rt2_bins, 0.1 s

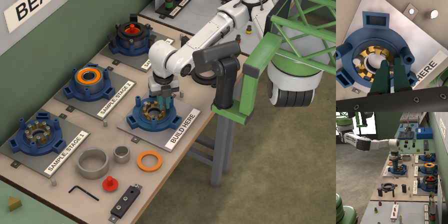R 742 -10 47, 0 0 -100, -70 -71 0, 13. Base. Camera 91 1066 1364, 35 -59 -73, -86 -51 0

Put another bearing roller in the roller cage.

0 128 128 128 128 128 128 180 128 128 128
